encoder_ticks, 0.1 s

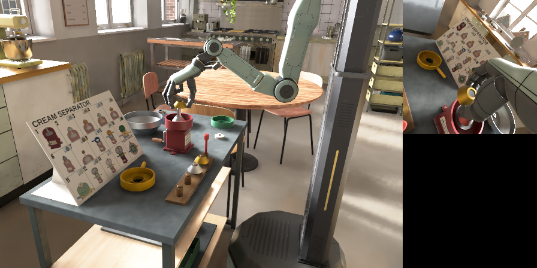R joints -16 0 124 12 -84 -14, 511 189 225, 5 4 -100, 83 55 7, 51, tips 20 20 149, 31 90 150, 8 91 150, -14 52 67. Torso joints 721. Base. Camera 64 1337 599, 27 -88 -38, -95 -30 3
1865,2045,3459,2182,1088,1885,51,20,20,149,31,90,150,8,91,150,-14,52,67,721,0,0,2048

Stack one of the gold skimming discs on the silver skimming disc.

1930,2064,3455,2220,1064,1834,36,21,28,148,30,86,150,8,87,149,-14,52,67,721,0,0,2048
